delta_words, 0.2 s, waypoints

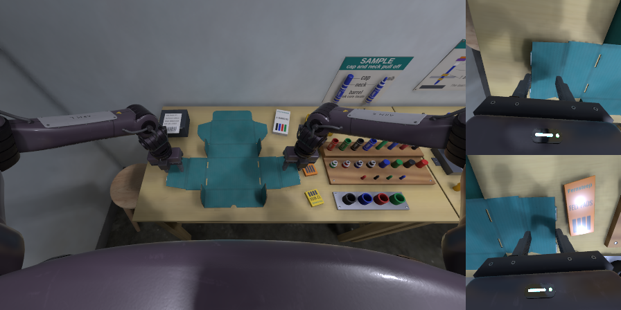R 238 680 361, -5 100 0, 100 5 1, 51. L -235 680 355, 5 100 0, 100 -5 2, 51. Base. Head 0 58. Camera 1525, 0 85 53, 100 0 0

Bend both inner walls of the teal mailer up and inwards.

R right 6 down 9 away 1 tipleft 3 close 1 L left 6 down 9 away 1 tipright 2 close 1 B500500500
